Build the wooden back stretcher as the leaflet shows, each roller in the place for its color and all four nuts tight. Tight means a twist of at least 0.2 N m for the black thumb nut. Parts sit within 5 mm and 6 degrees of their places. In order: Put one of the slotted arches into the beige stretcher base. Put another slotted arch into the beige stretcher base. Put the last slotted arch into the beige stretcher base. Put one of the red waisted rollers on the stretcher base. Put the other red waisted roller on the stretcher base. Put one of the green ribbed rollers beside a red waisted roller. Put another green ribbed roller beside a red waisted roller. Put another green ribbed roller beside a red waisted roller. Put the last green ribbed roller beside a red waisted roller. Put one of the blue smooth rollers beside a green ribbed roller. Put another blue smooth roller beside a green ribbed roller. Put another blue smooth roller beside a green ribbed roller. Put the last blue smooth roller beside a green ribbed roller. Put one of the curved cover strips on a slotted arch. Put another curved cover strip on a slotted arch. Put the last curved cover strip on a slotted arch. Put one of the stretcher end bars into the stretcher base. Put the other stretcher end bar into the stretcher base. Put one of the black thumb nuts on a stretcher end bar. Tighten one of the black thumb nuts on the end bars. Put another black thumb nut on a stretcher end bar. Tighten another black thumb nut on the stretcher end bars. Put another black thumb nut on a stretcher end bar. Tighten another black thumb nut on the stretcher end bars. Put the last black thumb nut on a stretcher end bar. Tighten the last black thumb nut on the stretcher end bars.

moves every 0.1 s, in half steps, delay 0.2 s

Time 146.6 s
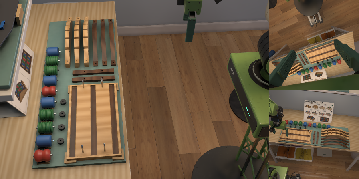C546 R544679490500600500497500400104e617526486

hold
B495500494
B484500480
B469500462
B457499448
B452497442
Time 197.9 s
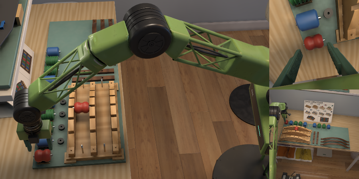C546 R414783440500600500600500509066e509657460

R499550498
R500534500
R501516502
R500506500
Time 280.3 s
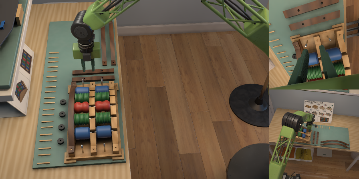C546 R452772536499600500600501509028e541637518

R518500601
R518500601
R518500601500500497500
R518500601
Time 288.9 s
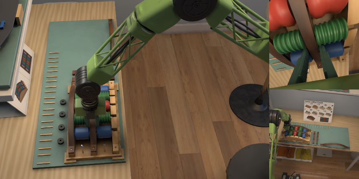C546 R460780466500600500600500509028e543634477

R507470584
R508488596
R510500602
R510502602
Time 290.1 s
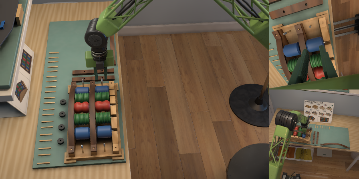C546 R467771527500600499600500509028e549627516

R510500602
R510500602
R510500602502500499500
R510500602
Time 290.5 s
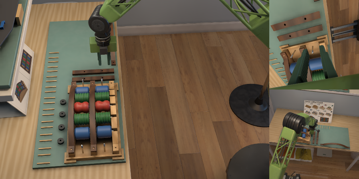C546 R469771549500600499600500509028e550629530

R510500602
R509502600
R509502600
R509506600
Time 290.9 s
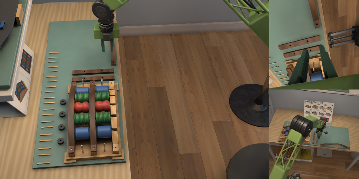C546 R471771572500600500600500509028e552632543

R508520596
R507534584
R507546557
R504548529
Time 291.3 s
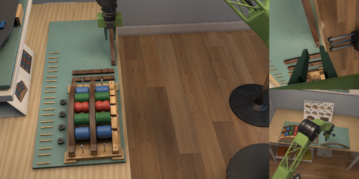C546 R473774593500600500600500509028e553638556

R501532512
hold
hold
hold
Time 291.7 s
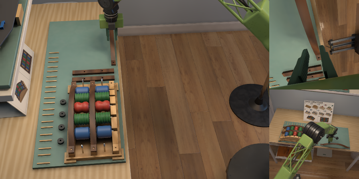C546 R474782600500600500600500509028e551643560

R499526498500500500505
R497550500
R498552501
R500534500
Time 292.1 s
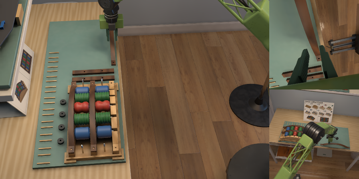C546 R474786599500600500600500509032e549646560

R500518500
hold
hold
hold
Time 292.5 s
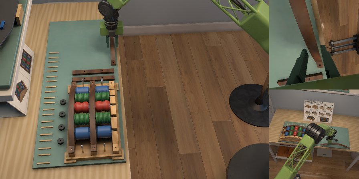C546 R474793600500600500600500509033e547649561

R500500500500500500480
hold
hold
hold
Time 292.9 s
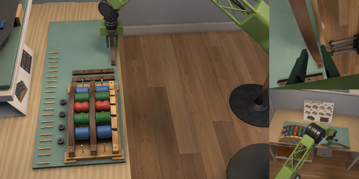C546 R474793600500600500600500509032e547649561

hold
hold
hold
hold
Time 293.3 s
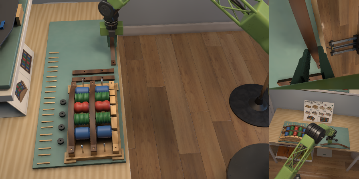C546 R474793600500600500600500509021e547649561

R500476500
R500450497
R502422489
R501412474
R504414452
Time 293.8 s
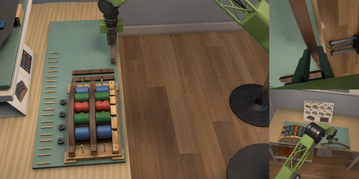C546 R474785599500600500600500509021e551643559

R505430432
R506448416
R506462406
R506474401
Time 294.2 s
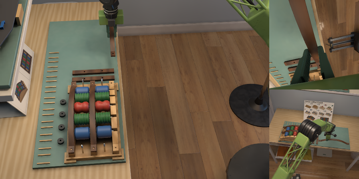C546 R474769589500600500600500509021e555633551

R505484399
R507490398
R507494398
R507498398497500500500
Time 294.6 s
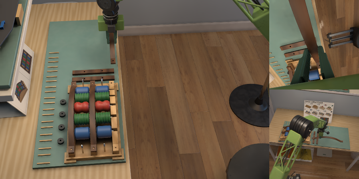C546 R476763565500600500600500509021e558622534

R507500398
R507500398
R506498396
R506500396
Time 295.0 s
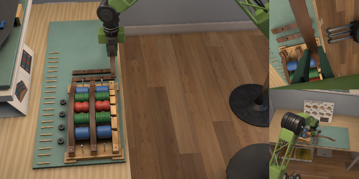C546 R477762542500600499600500509021e558618521

R507502398
R507500398
R507500398
R507500398
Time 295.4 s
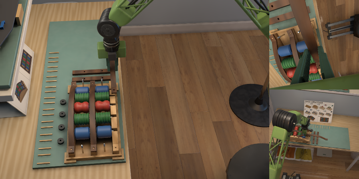C546 R479762519500600499600500509021e558616507

R507500398497500500500
R507500398
R507500398
R506504396
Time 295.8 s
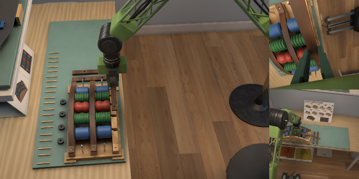C546 R480762499500600499600500509021e559615497

R505516402
R503540420
R503558443
R503562470
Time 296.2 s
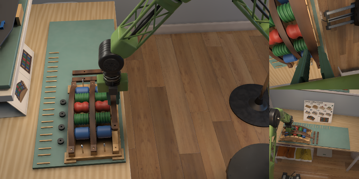C546 R481765474501600498600500509021e557617481

R501552492
R500530500
R500512500
hold
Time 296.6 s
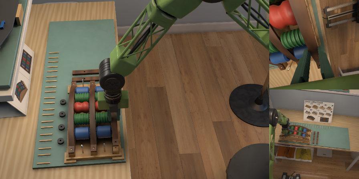C546 R482777469501600498600500509021e552622479

hold
hold
R500504500
R498508501
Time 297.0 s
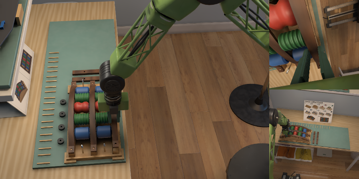C546 R482778469500600498600500509021e551623478

R498510501
R500510500
R502510499
R502510499
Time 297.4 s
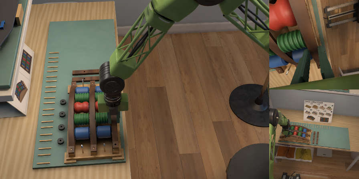C546 R481780469500600498600500509021e551624478

R500510500501500502500
R500510500503500500500
hold
hold
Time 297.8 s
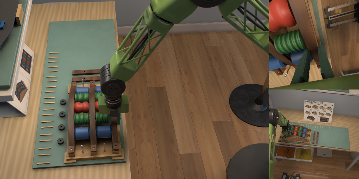C546 R482782469500600499600500509021e550625478

hold
R500502500500500500510
R500502500500500500507
hold
hold
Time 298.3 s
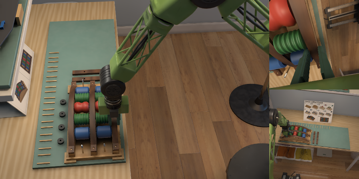C546 R482782468500600499600500509023e549626477

hold
hold
R500480500
R499460506500504500500
